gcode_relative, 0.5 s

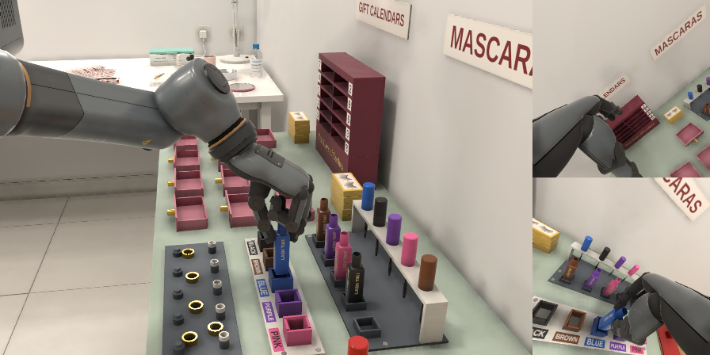R 543 -282 89, 1 -1 -100, 96 -28 1, 6, tips 16 30 123, 25 59 125, 6 45 63, -14 43 56. L 543 113 392, 0 0 -100, -100 0 0, 96, tips 17 13 122, 29 -106 123, 6 -107 125, -18 -107 121. Base. Camera 442 -925 448, 11 91 -39, 99 -12 0

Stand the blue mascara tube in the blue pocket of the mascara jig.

T1 G91 G1 X0.0 Y0.2 Z-21.5 A-0.1 B-0.4 C0.0 S0.0
